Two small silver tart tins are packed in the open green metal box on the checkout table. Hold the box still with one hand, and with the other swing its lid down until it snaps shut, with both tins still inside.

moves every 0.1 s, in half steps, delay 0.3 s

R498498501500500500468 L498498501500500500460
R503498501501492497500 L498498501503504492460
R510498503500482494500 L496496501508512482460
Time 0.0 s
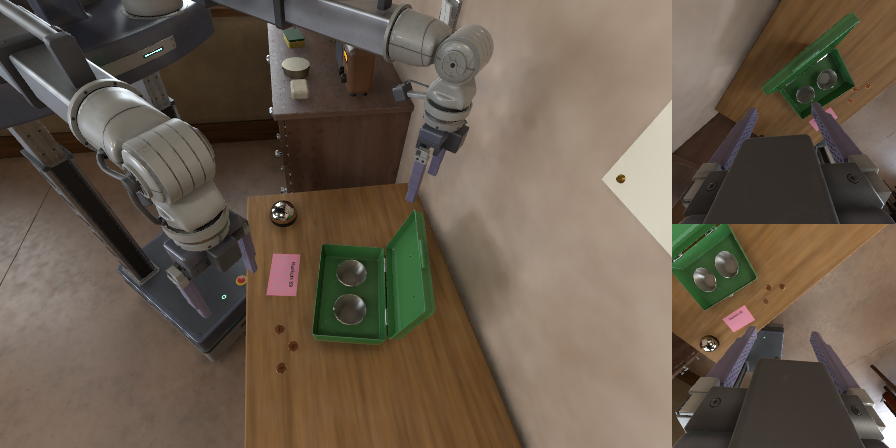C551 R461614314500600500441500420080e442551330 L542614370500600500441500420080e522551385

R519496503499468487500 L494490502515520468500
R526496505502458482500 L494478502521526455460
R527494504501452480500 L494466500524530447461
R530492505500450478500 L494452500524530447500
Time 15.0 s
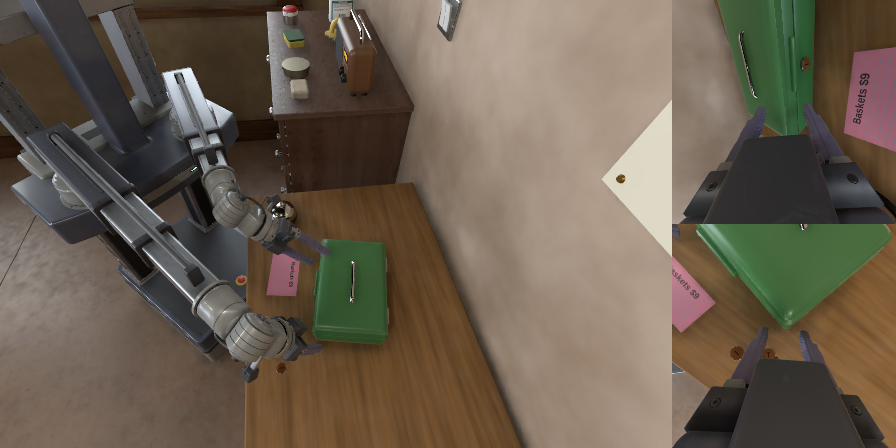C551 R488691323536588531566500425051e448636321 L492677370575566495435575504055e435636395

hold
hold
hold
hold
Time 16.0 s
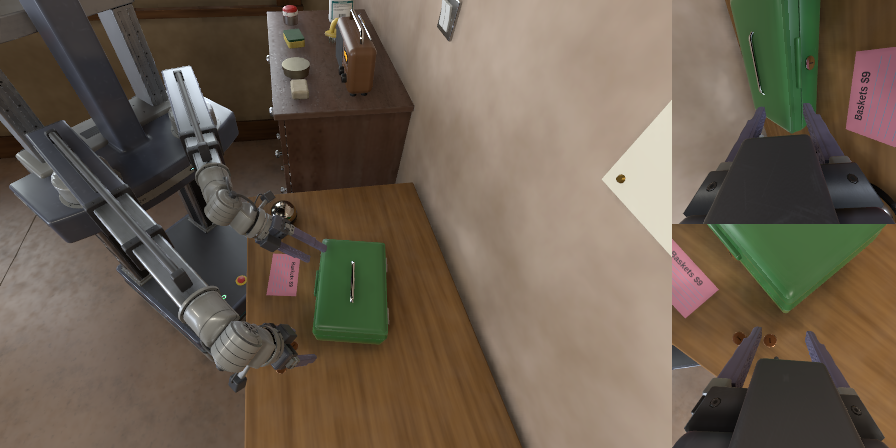C551 R484690320535588531566500425065e444635318 L491674370578563495438578504055e432635395

R500442500e499454496 L500444500e498454501
R501444502e499454498 L500446500e500454500
R499444503e499456498 L501446502e498456501
R499444503e499454498 L501448502e498454501
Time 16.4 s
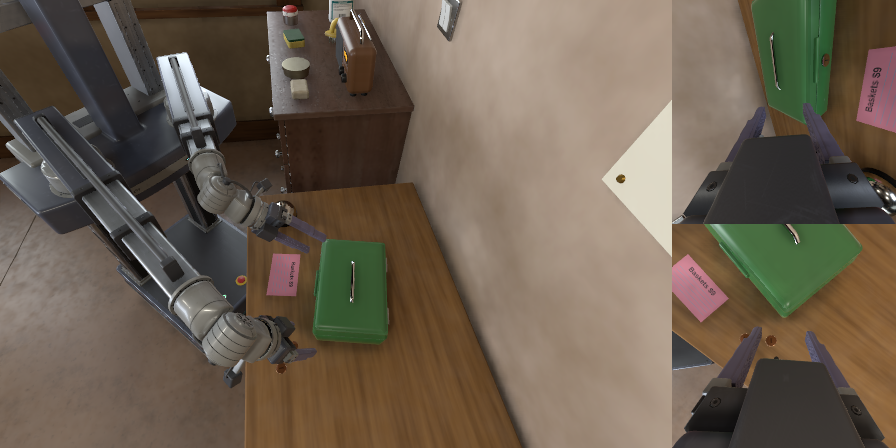C551 R484679320537587532566500425065e443625317 L491662370579561495439579504055e431625396

R500454500e504456500 L501456502e504456499
R500468500e508466503 L500472500e504466499
R501486502
hold
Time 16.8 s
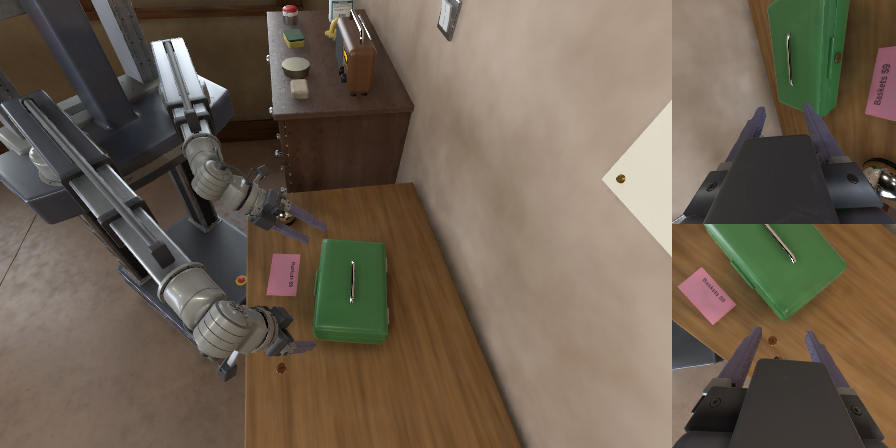C551 R484669320537587532566500425065e443615317 L491652370579561495439579504055e431615395

hold
hold
hold
R500498500
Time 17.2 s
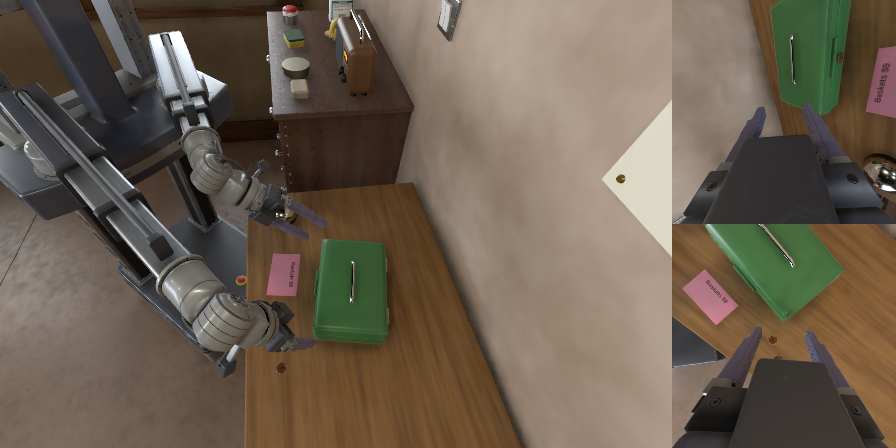C551 R484666320535588531566500425065e444611318 L491650370578563495437578504055e432611395

hold
hold
hold
hold
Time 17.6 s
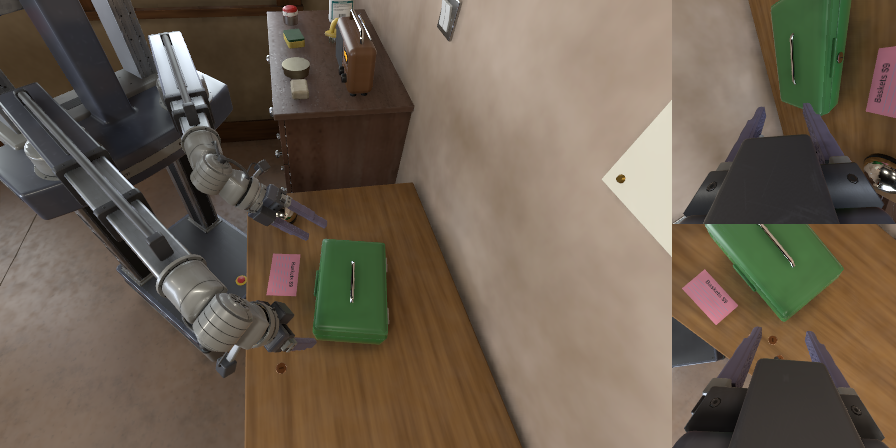C551 R484666320535588531566500425065e444611318 L491650370578563495437578504055e432611395

hold
hold
hold
hold
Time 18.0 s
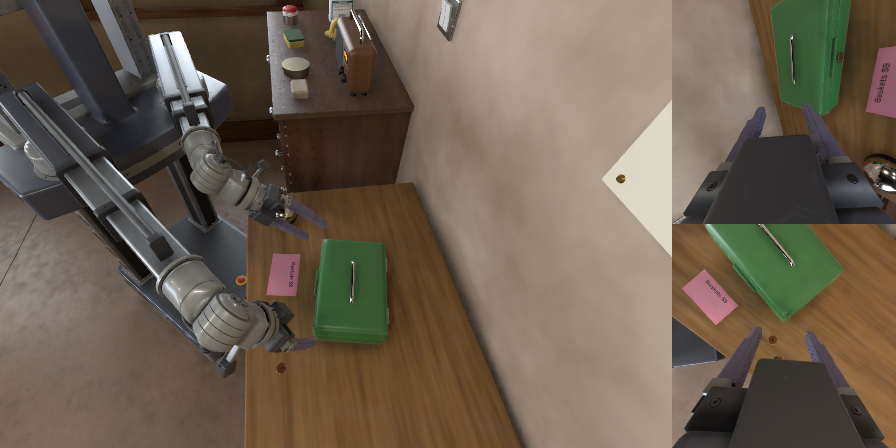C551 R484666320535588531566500425065e444611318 L491650370578563495437578504055e432611395

done
